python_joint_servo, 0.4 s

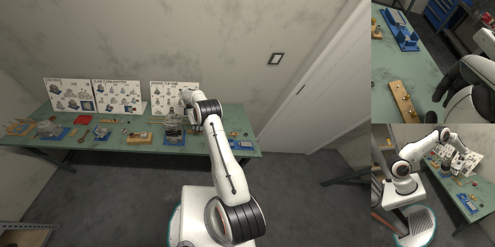R joints -16 63 58 -55 123 121, 625 92 860, -7 -4 -100, -82 -57 8, 8, tips 24 46 154, 25 88 156, 9 61 105, -14 57 94, -30 55 84. Torso joints 571. Base. Head 3 49. Camera 20 162 1634, 65 3 -76, 5 -100 0
arm.servo_j([-0.280, 1.096, 1.012, -0.957, 2.143, 2.109])
arm.gripper.move(0.008)
arm.move_thumb(0.024, 0.046, 0.154)
arm.move_index(0.025, 0.088, 0.156)
arm.move_middle(0.009, 0.061, 0.105)
arm.move_ring(-0.014, 0.057, 0.094)
arm.move_little(-0.030, 0.055, 0.084)
torso.move(0.571)
base.move(0.000, 0.000, 0.000)
head.move(0.053, 0.863)

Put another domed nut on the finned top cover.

arm.servo_j([-0.281, 1.125, 1.012, -0.919, 2.079, 2.150])
arm.move_middle(0.009, 0.062, 0.104)
